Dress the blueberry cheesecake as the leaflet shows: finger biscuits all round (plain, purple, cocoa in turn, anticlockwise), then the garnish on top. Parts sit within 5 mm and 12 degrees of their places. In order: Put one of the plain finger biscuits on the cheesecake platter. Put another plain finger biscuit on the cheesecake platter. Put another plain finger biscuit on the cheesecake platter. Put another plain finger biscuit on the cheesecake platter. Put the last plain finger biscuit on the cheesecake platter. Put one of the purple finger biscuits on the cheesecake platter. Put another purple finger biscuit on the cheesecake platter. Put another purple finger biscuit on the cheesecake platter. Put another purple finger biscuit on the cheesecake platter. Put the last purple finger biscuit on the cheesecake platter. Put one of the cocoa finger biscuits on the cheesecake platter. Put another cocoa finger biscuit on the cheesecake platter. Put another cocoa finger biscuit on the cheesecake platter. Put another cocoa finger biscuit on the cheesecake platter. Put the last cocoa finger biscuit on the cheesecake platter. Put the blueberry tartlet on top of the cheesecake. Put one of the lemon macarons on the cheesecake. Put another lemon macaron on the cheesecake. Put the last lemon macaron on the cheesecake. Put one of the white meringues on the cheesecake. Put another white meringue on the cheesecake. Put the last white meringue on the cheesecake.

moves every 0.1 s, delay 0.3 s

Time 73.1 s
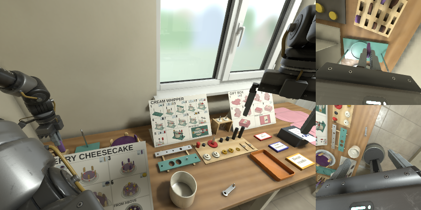C528 R578548320500600500577500436110e568481246 L385613366500600500474500597011e393502318

L549500531500494500500
L549500530500494500500
L549500530501494500500
L549499531501494500500
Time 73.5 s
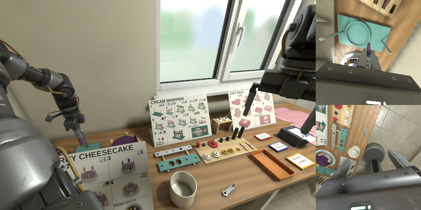C528 R578548320500600500577500436110e568481246 L404613379500600499466501594011e399505329

L548499531501494500500
L548500530500494499500
L547502529500495499500
L539507524500496499500
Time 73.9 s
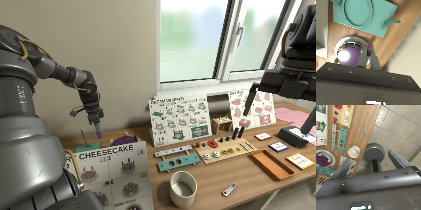C528 R578548320500600500577500436110e568481246 L423613391499600500458500591011e411508341

L528511517
L514509509
L505504503501500500500
hold
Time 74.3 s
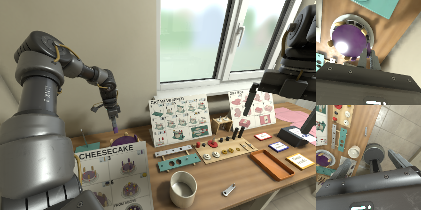C528 R578549320500600500577500436110e567481246 L440615401500600499452501588011e423511350

L500499499
hold
hold
L499510500
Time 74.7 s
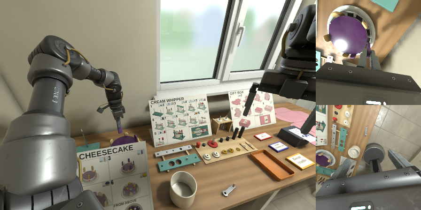C528 R578548320500600500577500436110e568481246 L443616403500600500452500588011e424512351

L499521499
L499530499
L500532500
L499530500
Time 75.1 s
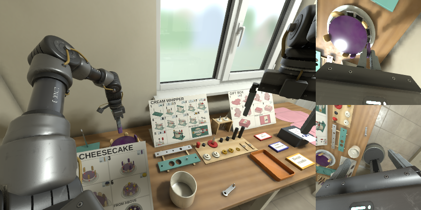C528 R578548320500600500577500436110e568481246 L442619403500600499452500588011e424514352

L500526500
L500519500
L500513500
L500507500
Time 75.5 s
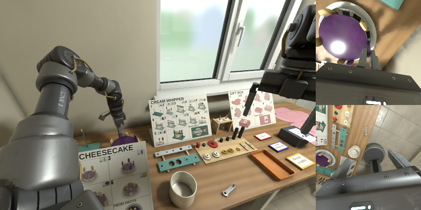C528 R578548320500600500577500436110e568481246 L442630403500600499452501588011e424520355

hold
hold
L500499499500500500511
hold
